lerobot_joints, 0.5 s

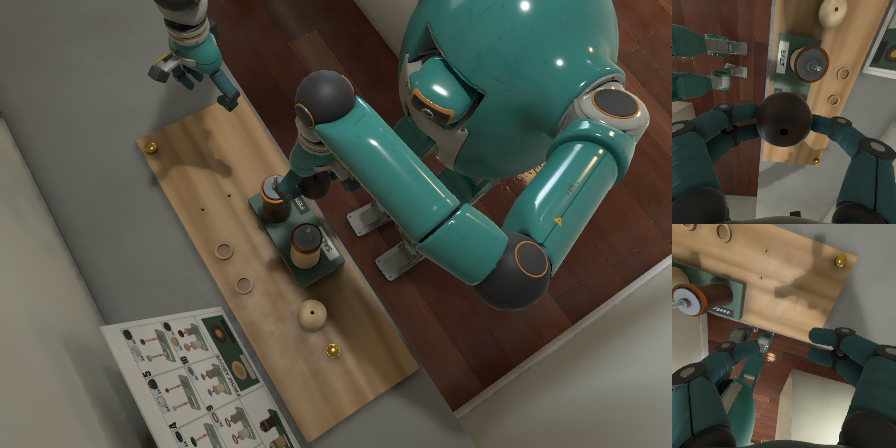R joints 135 61 -120 93 130 -70 111, 496 -187 234, -2 7 -100, 33 -94 -8, 48, tips 0 -33 129, 12 32 130, -12 32 130. L joints 108 46 -68 101 -78 96 85, 430 47 238, 2 0 -100, 100 9 2, 48, tips 0 34 133, 12 -32 131, -12 -31 131. Torso joints 466. Base. Camera 647 326 1010, -25 -24 -94, -84 54 9
{"right_j1.pos": 135.1, "right_j2.pos": 61.1, "right_j3.pos": -120.3, "right_j4.pos": 92.9, "right_j5.pos": 129.5, "right_j6.pos": -69.9, "right_j7.pos": 111.5, "right_grip.pos": 38, "right_thumb_x.pos": 0.0, "right_thumb_y.pos": -33.0, "right_thumb_z.pos": 129.2, "right_index_x.pos": 11.5, "right_index_y.pos": 31.7, "right_index_z.pos": 130.2, "right_middle_x.pos": -11.5, "right_middle_y.pos": 31.6, "right_middle_z.pos": 130.0, "left_j1.pos": 107.7, "left_j2.pos": 46.1, "left_j3.pos": -68.4, "left_j4.pos": 101.1, "left_j5.pos": -77.5, "left_j6.pos": 96.3, "left_j7.pos": 85.0, "left_grip.pos": 38, "left_thumb_x.pos": 0.0, "left_thumb_y.pos": 33.5, "left_thumb_z.pos": 132.6, "left_index_x.pos": 11.5, "left_index_y.pos": -31.8, "left_index_z.pos": 131.2, "left_middle_x.pos": -11.5, "left_middle_y.pos": -30.6, "left_middle_z.pos": 130.7, "t1.pos": 465.8, "forward.pos": 0.0, "left.pos": 0.0, "turn_left.pos": 0.0}

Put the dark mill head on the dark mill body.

{"right_j1.pos": 135.1, "right_j2.pos": 61.0, "right_j3.pos": -120.3, "right_j4.pos": 92.7, "right_j5.pos": 129.6, "right_j6.pos": -70.0, "right_j7.pos": 111.5, "right_grip.pos": 38, "right_thumb_x.pos": 0.0, "right_thumb_y.pos": -32.6, "right_thumb_z.pos": 129.3, "right_index_x.pos": 11.5, "right_index_y.pos": 32.0, "right_index_z.pos": 130.3, "right_middle_x.pos": -11.5, "right_middle_y.pos": 31.7, "right_middle_z.pos": 130.0, "left_j1.pos": 109.9, "left_j2.pos": 34.3, "left_j3.pos": -72.1, "left_j4.pos": 85.4, "left_j5.pos": -80.7, "left_j6.pos": 94.6, "left_j7.pos": 95.0, "left_grip.pos": 26, "left_thumb_x.pos": 0.0, "left_thumb_y.pos": 26.5, "left_thumb_z.pos": 129.6, "left_index_x.pos": 11.5, "left_index_y.pos": -26.8, "left_index_z.pos": 130.2, "left_middle_x.pos": -11.5, "left_middle_y.pos": -27.6, "left_middle_z.pos": 130.7, "t1.pos": 465.8, "forward.pos": 0.0, "left.pos": 0.0, "turn_left.pos": 0.0}
